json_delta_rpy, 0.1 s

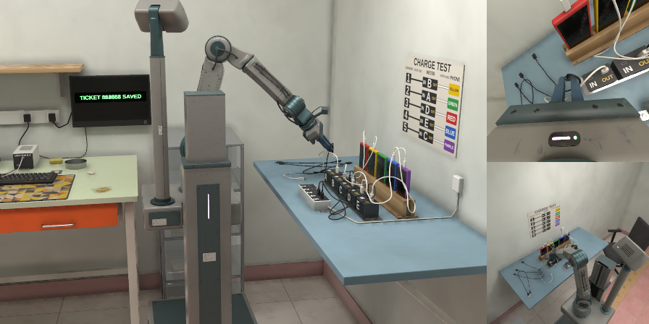R -3 -503 135, 2 -67 -75, -90 31 -30, 11. Base. Camera -2159 248 670, 95 -18 -25, -19 -98 0

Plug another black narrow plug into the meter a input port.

{"arm": {"position": {"x": -9.6, "y": 5.4, "z": -0.9}, "rotation": {"roll": 0.7, "pitch": 3.9, "yaw": 4.2}, "grip": 0.00}}
